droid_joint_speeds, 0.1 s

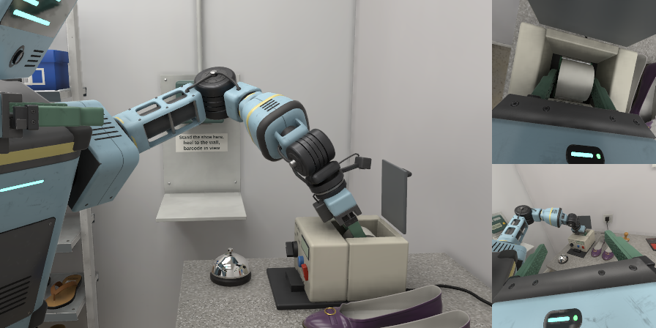R joints 90 24 -26 141 -112 68 30, 354 -4 378, 34 94 -7, 94 -34 2, 110. L joints -17 122 27 100 -99 57 74, 564 492 96, 41 29 -87, 58 -81 0, 64. Torso joints 429. Camera 849 -407 433, -51 84 -19, 85 52 0

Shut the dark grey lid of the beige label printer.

[0.00, 0.00, 0.00, 0.00, 0.00, 0.00, 0.00, 0.00, 0.07, -0.01, -0.01, 0.04, 0.02, 0.05, -0.01, 0.42, 0.000]
